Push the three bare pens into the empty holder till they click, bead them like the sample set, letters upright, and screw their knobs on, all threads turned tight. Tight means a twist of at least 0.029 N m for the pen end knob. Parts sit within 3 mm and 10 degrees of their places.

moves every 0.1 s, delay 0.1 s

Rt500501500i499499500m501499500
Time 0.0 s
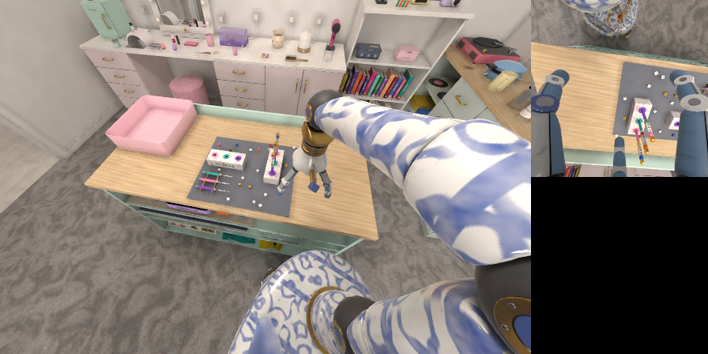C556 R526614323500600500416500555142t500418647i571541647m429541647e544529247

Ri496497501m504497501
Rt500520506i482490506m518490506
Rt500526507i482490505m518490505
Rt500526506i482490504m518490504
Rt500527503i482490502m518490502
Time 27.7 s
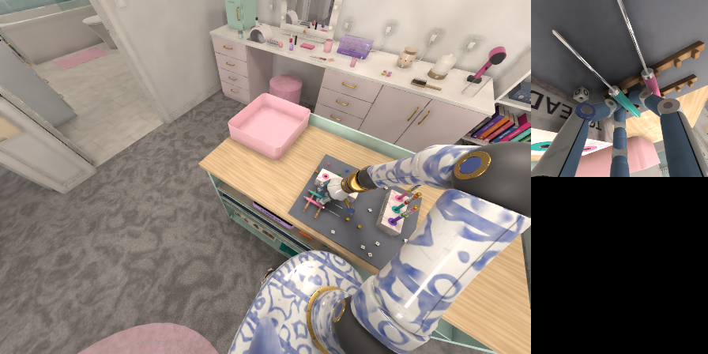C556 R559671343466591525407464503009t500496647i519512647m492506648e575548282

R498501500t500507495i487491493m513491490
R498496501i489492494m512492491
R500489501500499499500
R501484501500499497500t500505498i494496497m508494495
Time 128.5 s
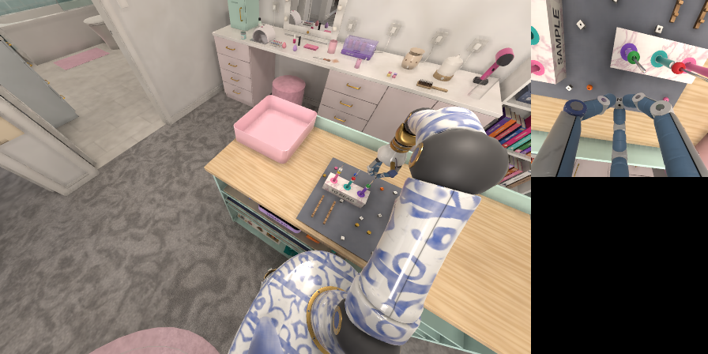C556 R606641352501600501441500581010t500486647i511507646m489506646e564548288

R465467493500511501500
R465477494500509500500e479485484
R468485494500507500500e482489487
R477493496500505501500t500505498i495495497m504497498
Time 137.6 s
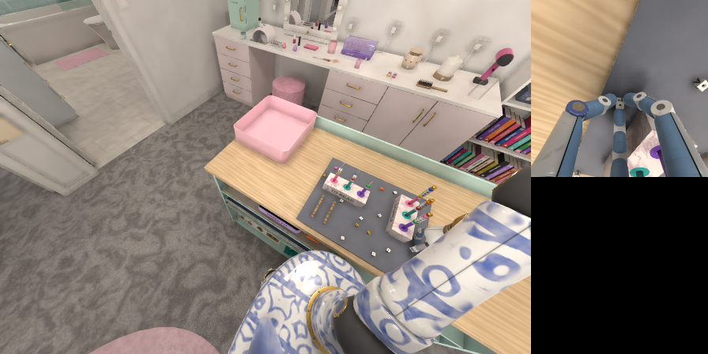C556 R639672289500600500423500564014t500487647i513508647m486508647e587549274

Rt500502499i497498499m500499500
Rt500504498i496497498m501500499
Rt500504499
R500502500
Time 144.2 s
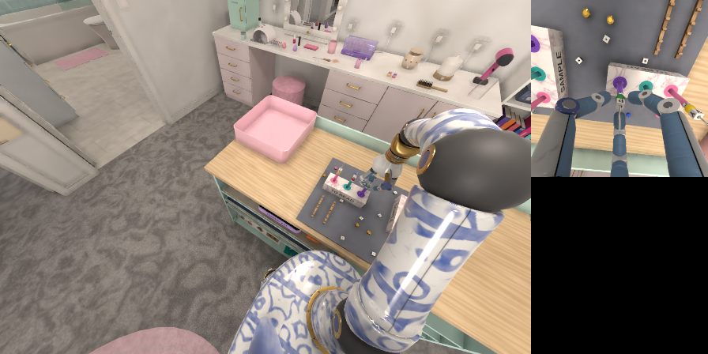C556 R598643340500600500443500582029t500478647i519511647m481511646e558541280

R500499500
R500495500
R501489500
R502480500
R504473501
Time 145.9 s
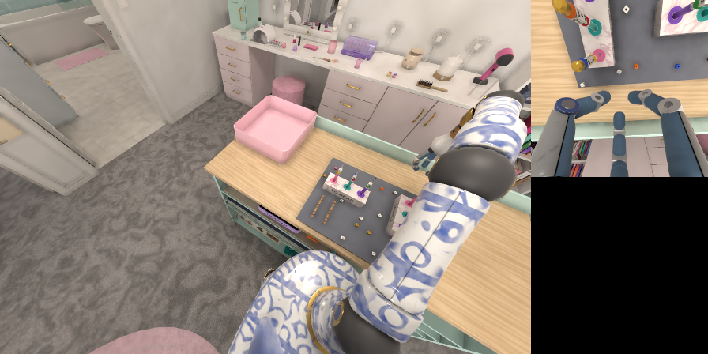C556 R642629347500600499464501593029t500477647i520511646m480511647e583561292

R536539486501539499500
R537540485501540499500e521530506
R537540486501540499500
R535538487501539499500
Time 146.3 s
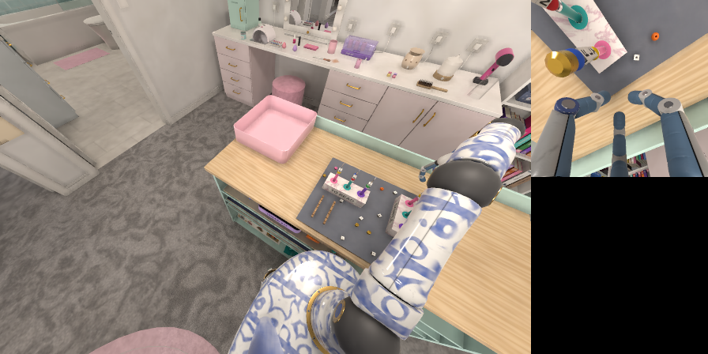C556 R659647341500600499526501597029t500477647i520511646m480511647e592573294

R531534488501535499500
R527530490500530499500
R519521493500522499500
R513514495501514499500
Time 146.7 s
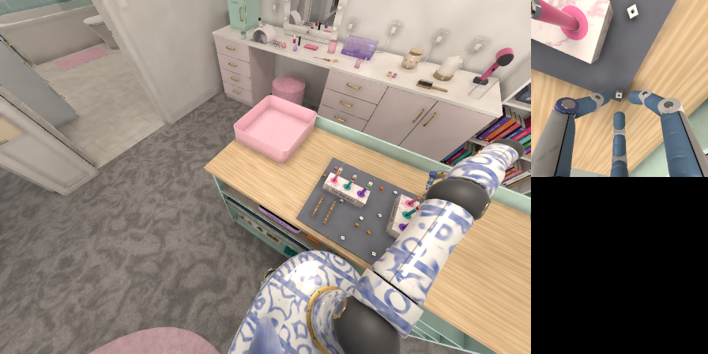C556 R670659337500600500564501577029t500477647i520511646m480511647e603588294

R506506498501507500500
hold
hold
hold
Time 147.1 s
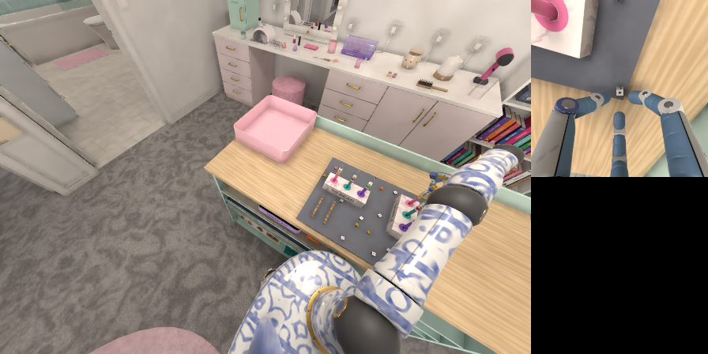C556 R674663336500600500574500567029t500477647i520511646m480511647e606593292

R500503500500499500500
R500507500500498500500
R500512500500498500500
R499514500500498500500
R499514500500498499500
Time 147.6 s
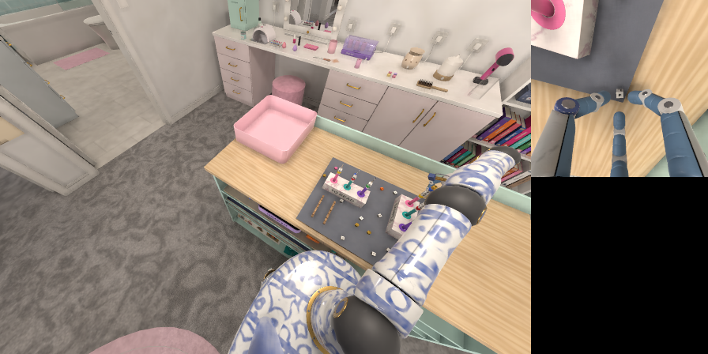C556 R674666336500600500573500569029t500477647i520511646m480511647e606594293

R500512500
R500508501500499500500
R500505501
hold
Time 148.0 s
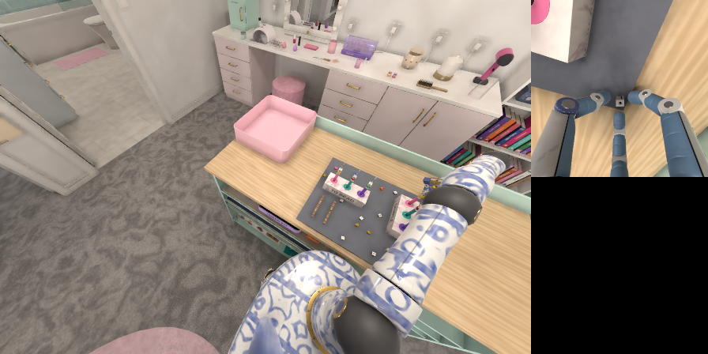C556 R674671336500600500571500570029t500477647i520511646m480511647e606595293

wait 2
Rt500504499i498499500m502499500
Rt500506499i496498500m504498500
Rt500506500i496498500m504498500
Rt500505500i496498500m504498500
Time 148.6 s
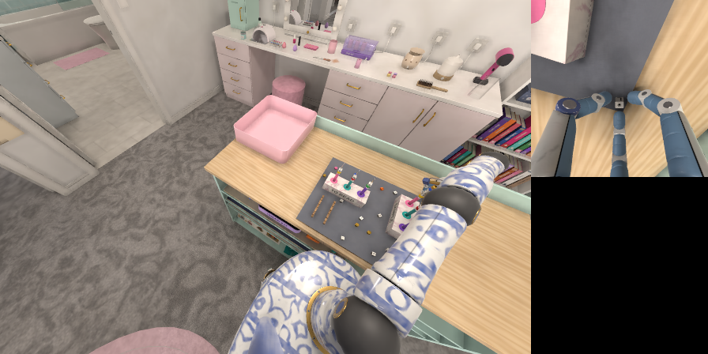C556 R674672336500600500571500570025t500480646i518510647m482510647e606596293

Rt500504500i496498500m504498500
Rt500505500i496498500m504498500
Rt500505500i496498500m504497500
Rt500503500i496497500m504497500
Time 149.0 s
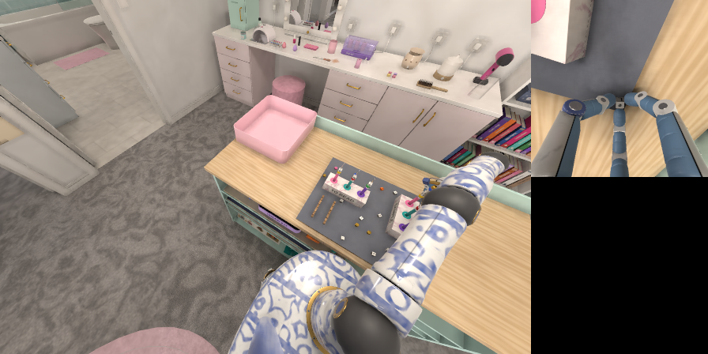C556 R674672336500600500571500570015t500486647i514508647m486508647e606596293

Rt500499500i500499500m502499500
Rt500502499i498498499m502499499
R500501500t500502499
R500502500m501500499
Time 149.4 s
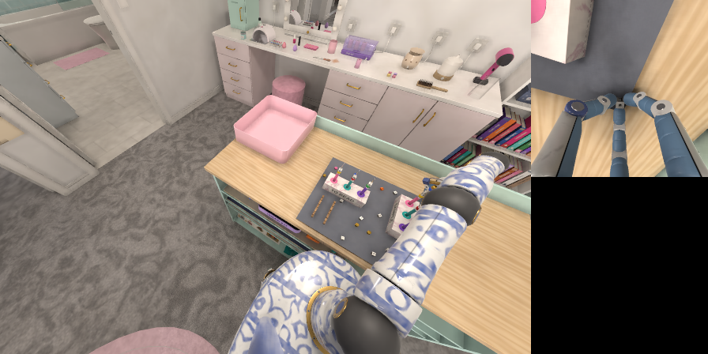C556 R674672336500600500571500570013t500486647i513508647m488507647e606596293

R500503500
R500503500
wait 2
R499499500t500505498i495497497m505497497
R498495501500499500500t500506497i493496496m507496496
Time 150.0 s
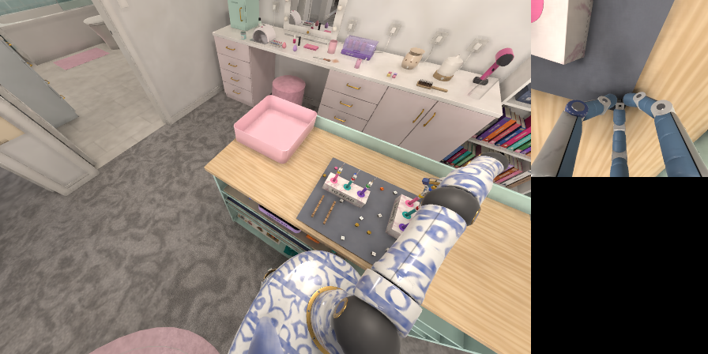C556 R674672336500600500571500570012t500487647i513507647m488507647e606596293

R492489503500497500500t500506497
R484484507500494500500i493495496
R474479512500490500500
R466477516500486500500
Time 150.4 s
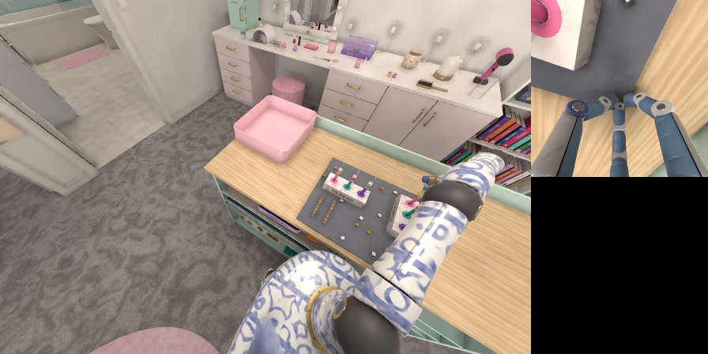C556 R670668338500600500568500573010t500488646i512508646m488506646e603591295

R461476518500484500500m507498497
R457476520500483500500
R455477521499482500500e466473508
R455477521499482500500
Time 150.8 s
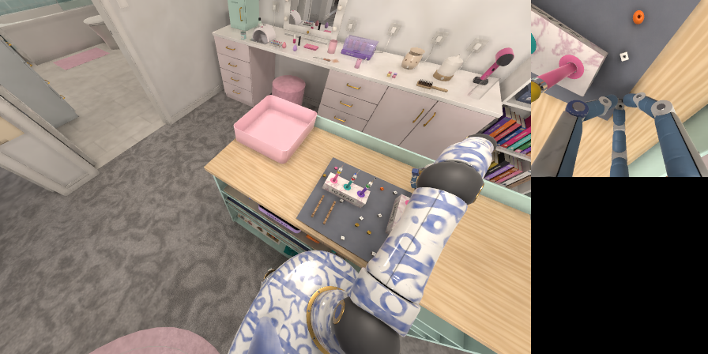C556 R655659345501600501550499587010t500488646i512508646m488506646e590576298

R455477521500482500500
R456477519500482500500
R454478517500482500500
R454479513500482500500
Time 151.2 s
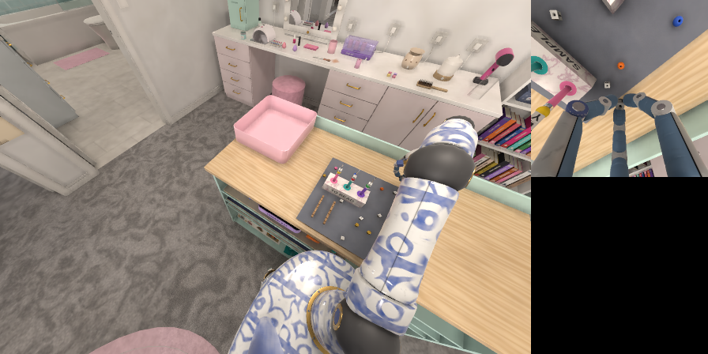C556 R635649354501600501525499597010t500488646i512508646m488506646e577566299

R453479508500482500500
R452479504499483501500
R450480501499483501500
R450480499499482500500
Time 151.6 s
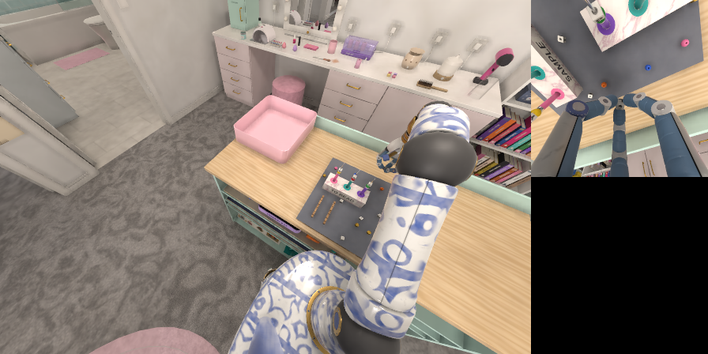C556 R615640358501600502499498600010t500488646i512508646m488506646e566556295

R449480498500482500500e473479483
R450480498500482500500
R451481498499483500500
R453482498499483500500
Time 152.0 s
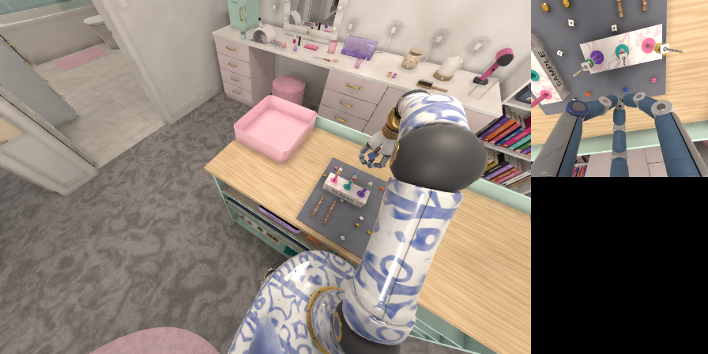C556 R594632357502600502473498596010t500488646i512508646m488506646e555546288

R459485499499485500500
R467490499500488500500
R479495499500493500500
R487498499500496501500
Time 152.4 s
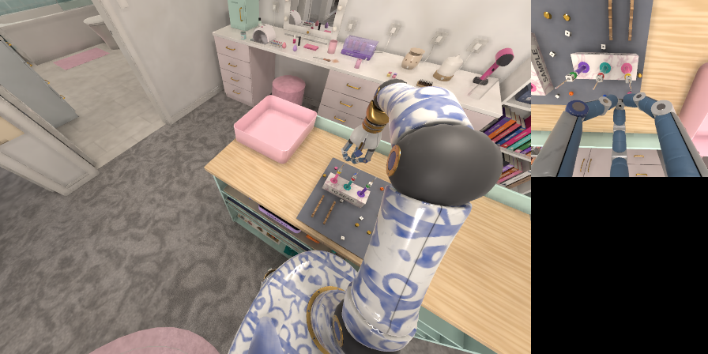C556 R577626356502600502453499588010t500488646i512508646m488507646e548541281

R495501500499498501500
R499502500
hold
hold
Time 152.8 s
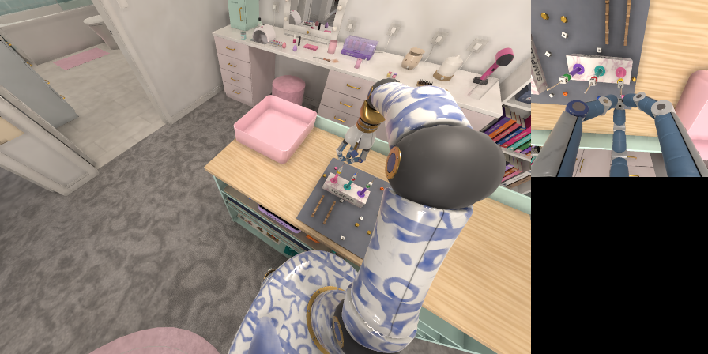C556 R573626356502600502449499586010t500488646i512508646m488507646e547541281

R500500500
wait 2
R500502500500499500500
R500504500500498500500
R500506500500498500500
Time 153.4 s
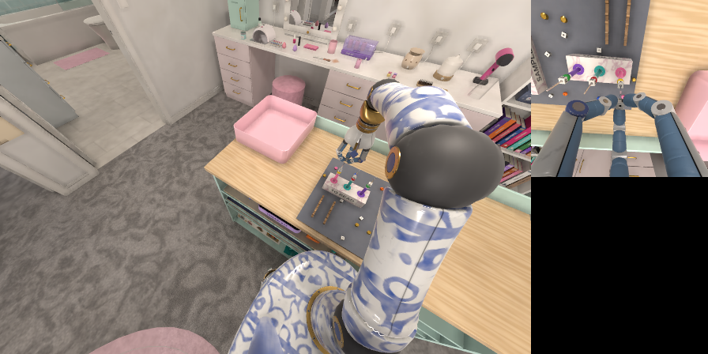C556 R573626356501600502449499586010t500488646i512508646m488507646e548541281

R499507500500498500500
R499508500
R500508500501499500500
R500510499
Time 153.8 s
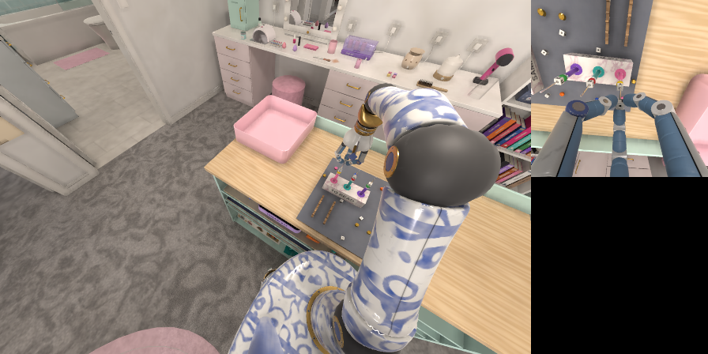C556 R573629356501600502447499585010t500488646i512508646m488507646e548541282

R500512499
R500517500
R500518501i493494496m506499498
R500516500
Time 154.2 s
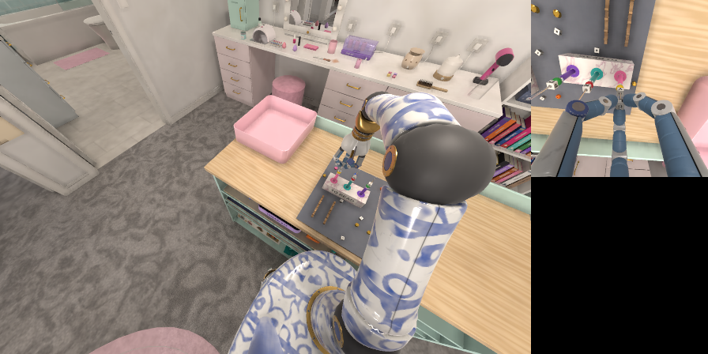C556 R573634356501600502446499584010t500488646i512508646m488507646e548542283

R500511500
R500505500
hold
hold
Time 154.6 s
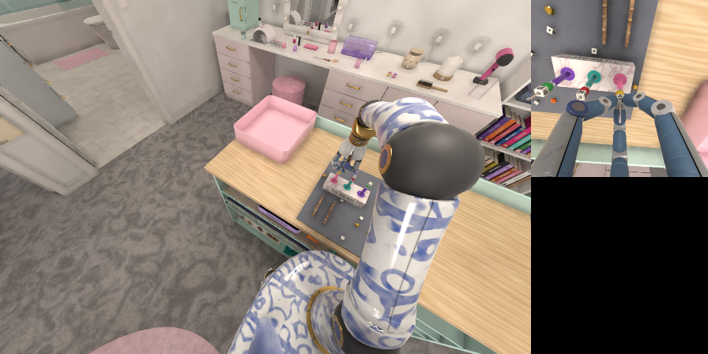C556 R573640356501600502446499584010t500488646i512507646m489507646e548543284

hold
Rt500502499i496497498m503499499
Rt500500501i499500500m501500500
Rt500499500i501500500m499501500
Rt500498500i502501500m498501500
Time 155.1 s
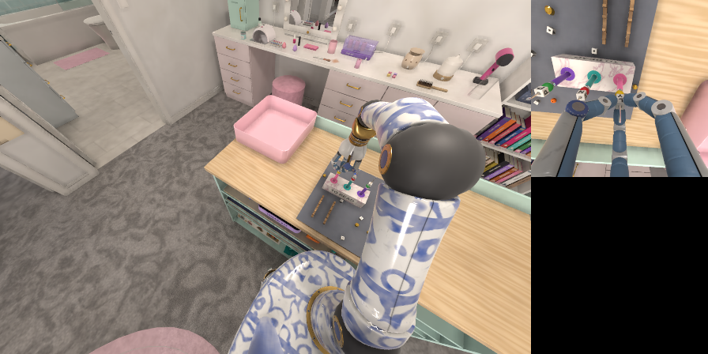C556 R573639356501600502446499584012t500488647i513508647m488507647e548543284

Rt500498499
Rt500497500i502501500m497502500
Rt500492500i506503500m494504500
Ri505503500
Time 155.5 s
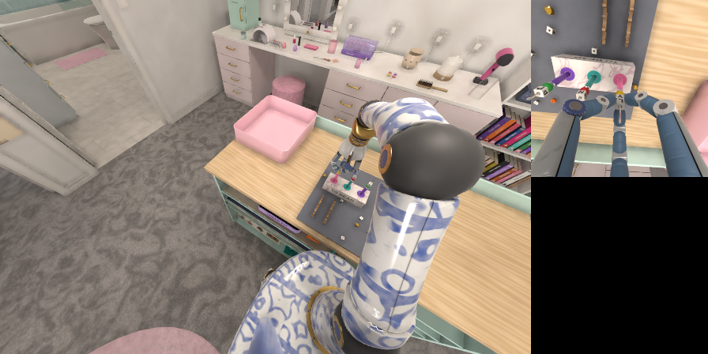C556 R573640356501600502446499584017t500485646i515509647m486508647e548543284

Rt500494500m496502500
hold
hold
hold
R500497500
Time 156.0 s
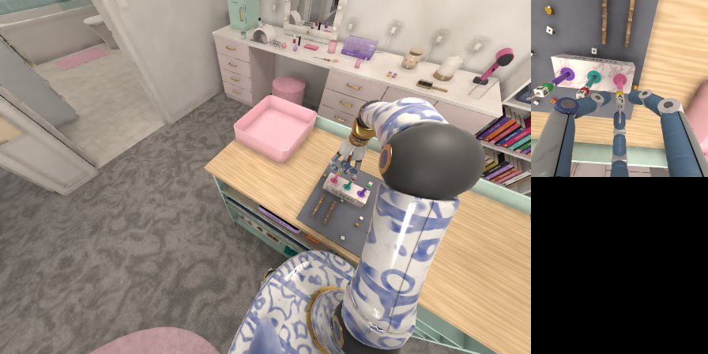C556 R573640356501600502446499584029t500478647i519511647m481511647e548543284

R500492500
R500485498
R500479495
R500476488499499500500
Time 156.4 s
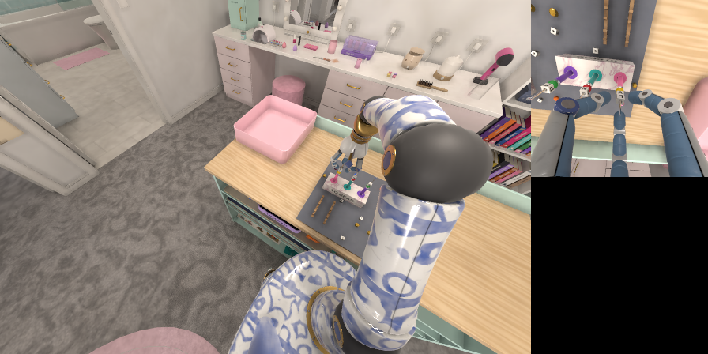C556 R573635356501600503446499584029t500478647i520511647m481511647e548542283

R500476478499498500500
R499482466499497500500
R498489455499497500500
R499498451499496500500
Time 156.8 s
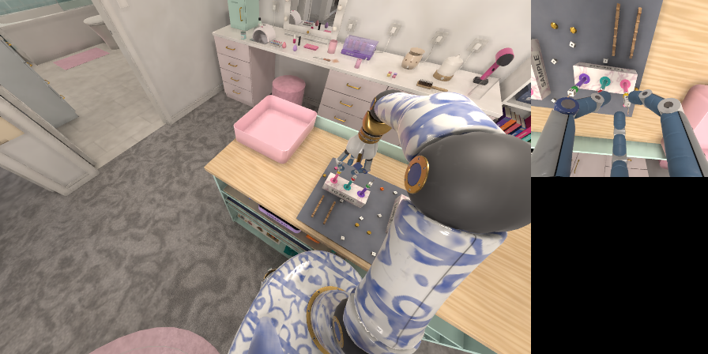C556 R573627345502600502444499583029t500478647i520511647m481511647e548536273

R499507450499496501500
R499516453499496501500
R498525456499496501500
R498533461499496500500
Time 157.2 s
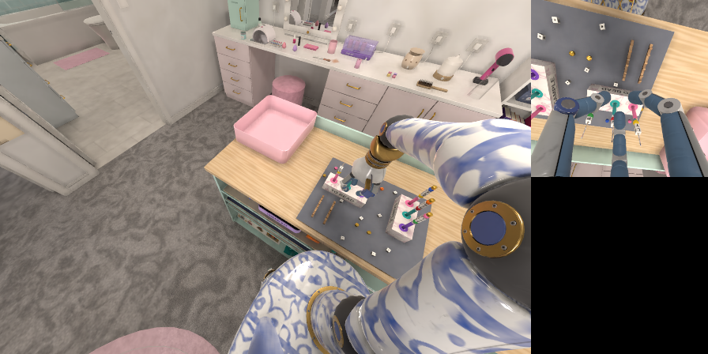C556 R572631325501600502439499579029t500478647i520511647m481511647e548530256

R499539463498495500500
R499542465498495500500
R499542466499496500500
R499540467500496500500
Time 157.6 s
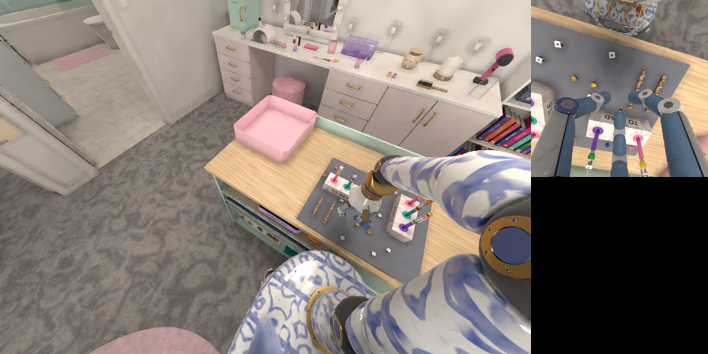C556 R572648309501600501434500575029t500478647i520511647m481511647e549530253

R499535471499497500500
R500527478499498500500
R500518485500498500500
R500510490
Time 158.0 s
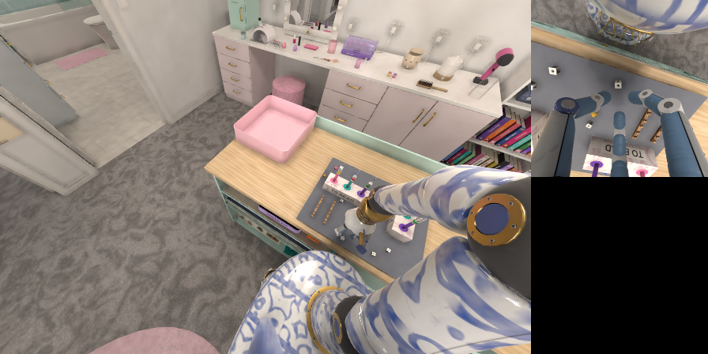C556 R572661298500600500431500572029t500478647i520511647m481511647e550531257

hold
R500501500
R500500500
hold
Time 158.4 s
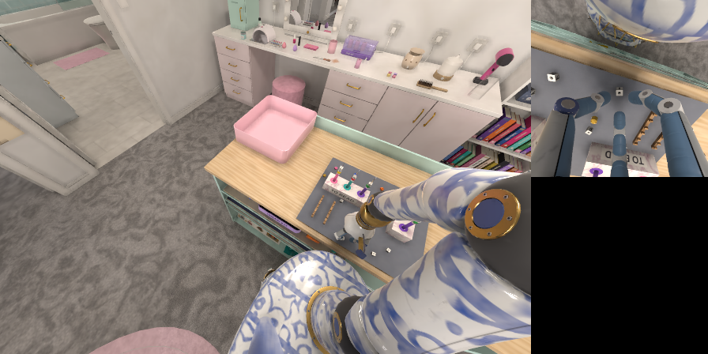C556 R572663297500600500430500572029t500478647i520511647m481511647e551531258

R500501500e497501505
R500505500e498502509
R500509500e500504512
R500513500e503506515
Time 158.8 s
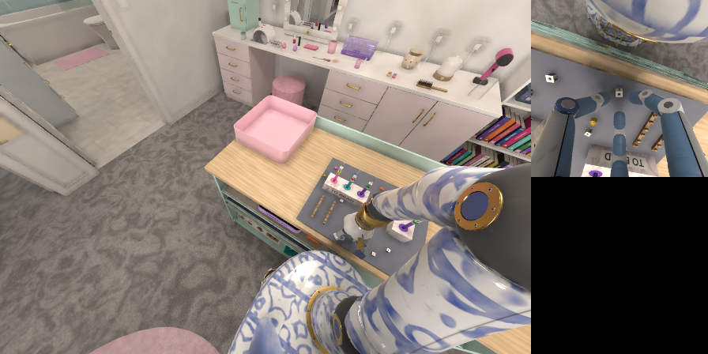C556 R572665296500600500430500572029t500478647i520511647m481511647e550531260

R500515500
R500515500
R500511500
R500506500
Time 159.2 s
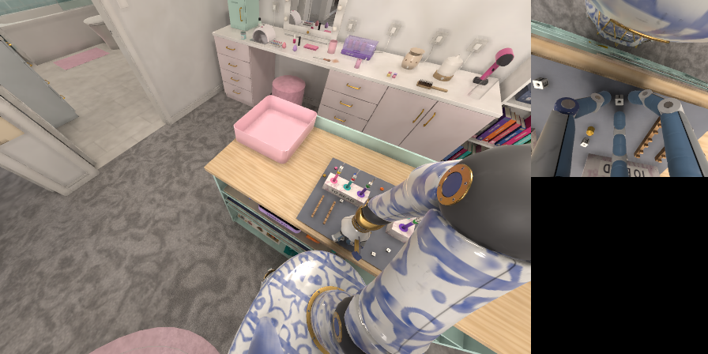C556 R571671296500600500430500572029t500478647i520511647m481511647e552534267

R500503500
hold
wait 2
Rt500505500i495497500m504498500
hold
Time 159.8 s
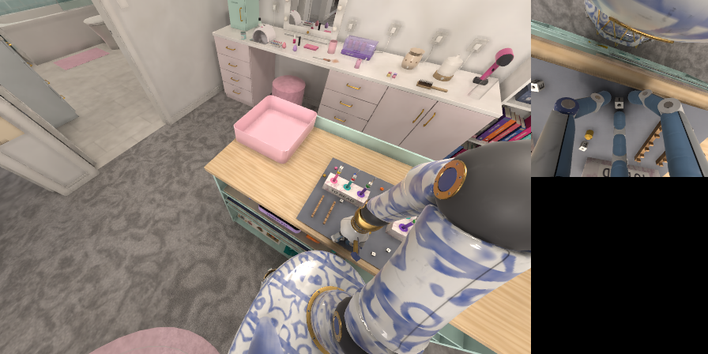C556 R571672297500600500430500572029t500478647i520511647m481511647e553535269

Rt500505500m504497500
Rt500505500i495497500m504497500
Rt500505500i495497500m504497500
Rt500505500i495497500m505498500
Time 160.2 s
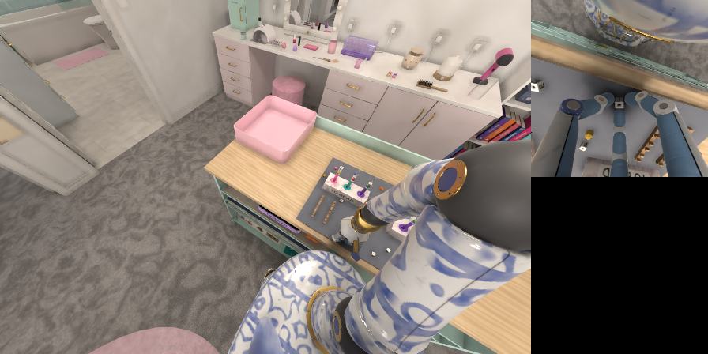C556 R571672297500600500430500572018t500483647i515509647m485508647e553535269

Rt500501500i499499500m505498500
Rm503499500
Rt500502499i497498498m501499499
hold
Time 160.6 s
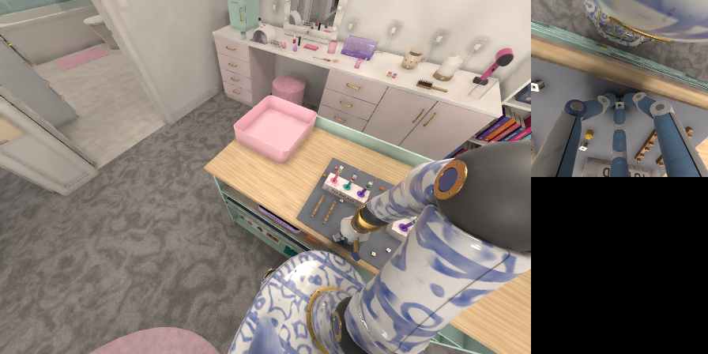C556 R572672297500600500430500572013t500486647i513508648m488507647e553535269

R500501500
R500503500
R500503500
hold
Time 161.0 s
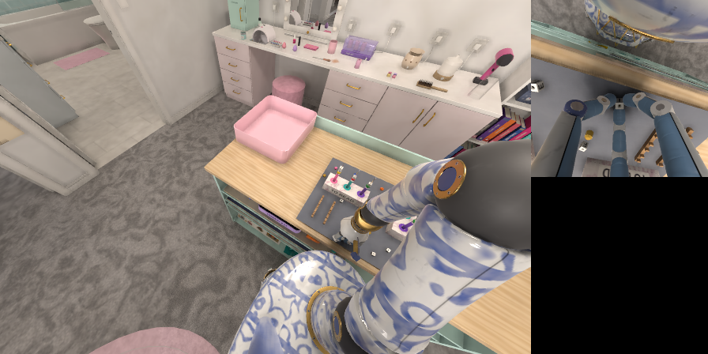C556 R571672297500600500430500572012t500486647i512507647m488507647e553535269

hold
R500499501t500505498i494495497m505497497
R501494502t500506497i493494496m507496496
R502485506500502500500i493495497m506497497
R503476512500503500500t500504498i495496498m504498498
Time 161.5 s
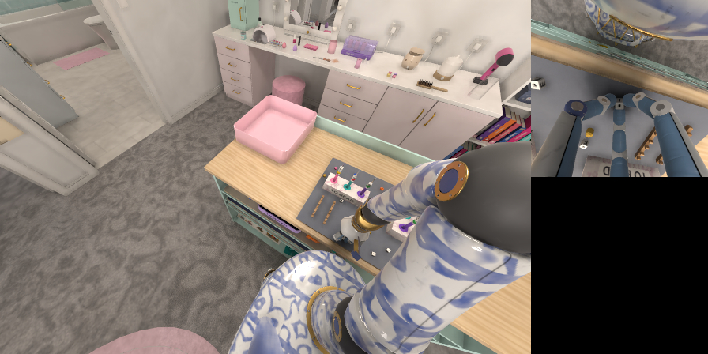C556 R572671297500600500430500572011t500487647i512507647m489506646e552535268

R505469520500504500500
R507463527500506500500t500505498i494495497
R509459531500507500500i493495496m505497498
R510458534501507499500t500506498i493494496
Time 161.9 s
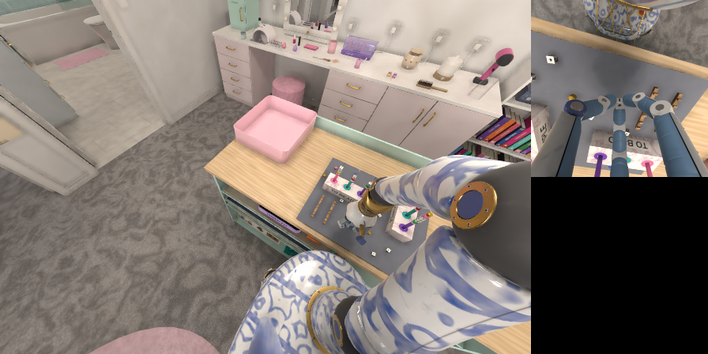C556 R574659305500600500435500576011t500487646i512507647m489506646e550532261

R510460536501508499500t500506497i492494496m506496497
R510462537501508500500
R511464540500508500500
R512468542500508499500i493494496m506497497
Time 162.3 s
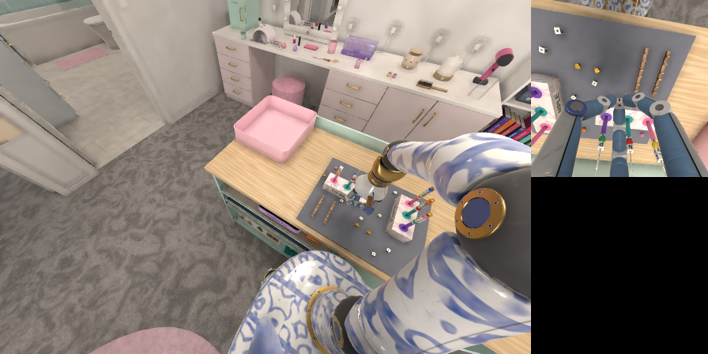C556 R578640321501600501445499583010t500487646i511507647m489506646e549531259

R512472545501508499500
R512476545502507500500
R511481540501506500500e499513529
R510487533501505500500
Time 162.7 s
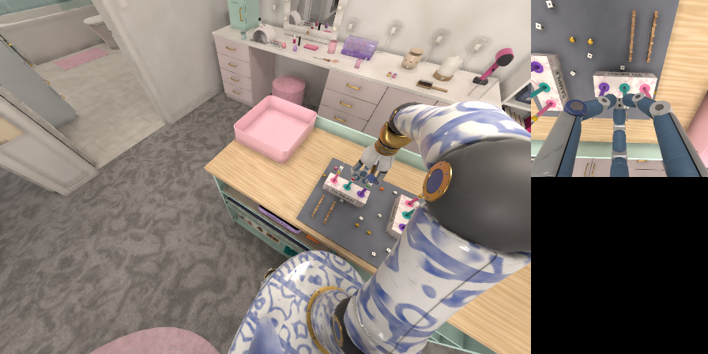C556 R583628339502600502454499589010t500487646i511507647m489506646e549534269

R506493522501503499500
R504497513501502499500
R501500506501501500500t500504498i495495497m503498498
R500502502
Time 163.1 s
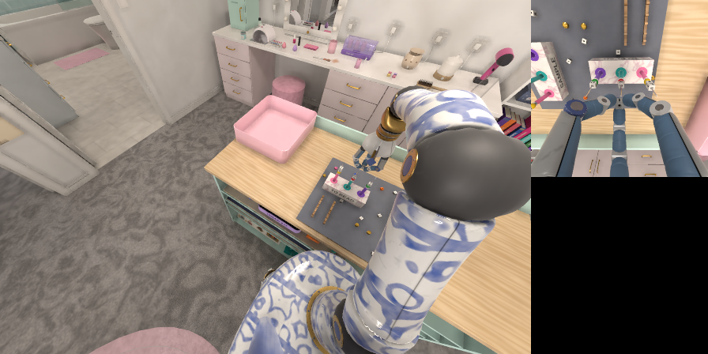C556 R585625348503600502458499591010t500487646i511507647m489506646e549538277

hold
Rt500505498
hold
hold
R500502500
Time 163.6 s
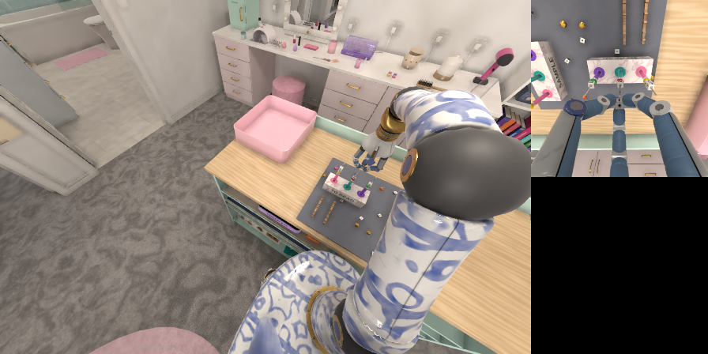C556 R585626348502600502458499591011t500486647i512507647m489506646e549538277

R500504500500499500500
R500506500500498500500
R500507500500498500500
R500508500
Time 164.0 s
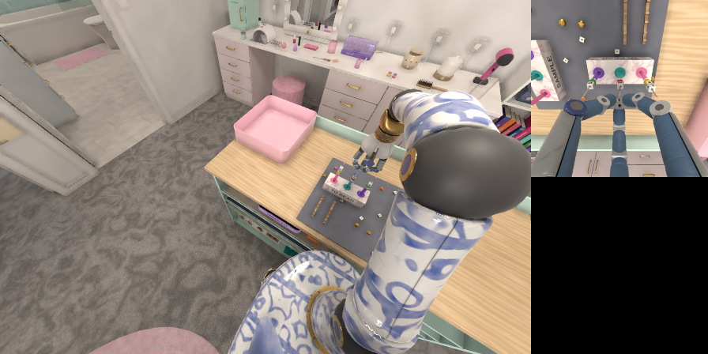C556 R585628348502600503457499590011t500486647i512507647m489506646e550539277

R500508500500499500500
R500510500
R500513500
R500517500
